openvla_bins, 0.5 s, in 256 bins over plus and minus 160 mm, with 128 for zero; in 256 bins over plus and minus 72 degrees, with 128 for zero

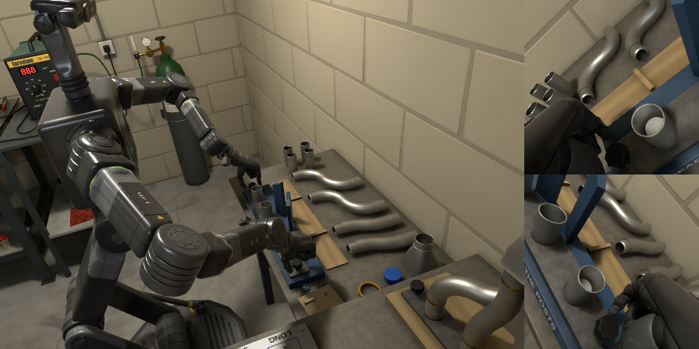R 97 247 1111, 13 84 53, 67 -47 57, 26, tips 15 18 124, 15 76 125, 6 43 74, -10 40 66, -22 39 60. L -36 36 1471, 13 83 53, -95 25 -16, 26, tips 15 -18 125, 14 -76 129, 6 -43 74, -10 -40 66, -21 -39 60. Base. Camera 876, -13 -83 -53

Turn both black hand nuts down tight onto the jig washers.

129 128 128 122 96 107 40 128 131 128 128 122 128 128 128 128 128 128 128 128 128 128 128 128 128 123 98 108 0 129 110 123 132 157 119 128 128 127 128 128 127 128 128 127 128 128 128
